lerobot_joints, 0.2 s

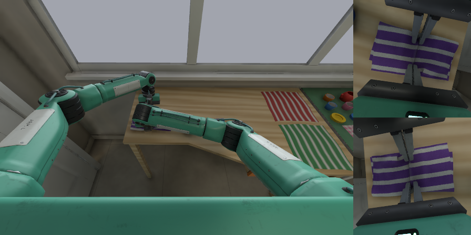R joints 54 -1 -80 81 32 -88 72, 566 142 757, 36 2 -93, 9 -100 1, 8. L joints 72 20 -91 59 94 -90 -137, 649 145 758, -35 -3 -94, -7 100 -1, 2. Torso joints 612. Base. Head 0 52. Camera 130 1 1396, 61 0 -79, 0 -100 0
{"right_j1.pos": 53.9, "right_j2.pos": -1.2, "right_j3.pos": -79.6, "right_j4.pos": 81.5, "right_j5.pos": 32.2, "right_j6.pos": -88.0, "right_j7.pos": 72.5, "right_grip.pos": 8, "left_j1.pos": 72.2, "left_j2.pos": 19.9, "left_j3.pos": -91.5, "left_j4.pos": 58.8, "left_j5.pos": 93.5, "left_j6.pos": -89.6, "left_j7.pos": -137.4, "left_grip.pos": 2, "t1.pos": 612.3, "forward.pos": 0.0, "left.pos": 0.0, "turn_left.pos": 0.0, "pan.pos": -0.1, "tilt.pos": 52.0}

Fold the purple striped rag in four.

{"right_j1.pos": 53.7, "right_j2.pos": -1.2, "right_j3.pos": -79.6, "right_j4.pos": 81.2, "right_j5.pos": 32.3, "right_j6.pos": -87.9, "right_j7.pos": 72.4, "right_grip.pos": 7, "left_j1.pos": 72.1, "left_j2.pos": 19.7, "left_j3.pos": -91.5, "left_j4.pos": 58.5, "left_j5.pos": 93.5, "left_j6.pos": -89.5, "left_j7.pos": -137.5, "left_grip.pos": 4, "t1.pos": 611.9, "forward.pos": 0.0, "left.pos": -0.1, "turn_left.pos": 0.0, "pan.pos": -0.1, "tilt.pos": 52.0}
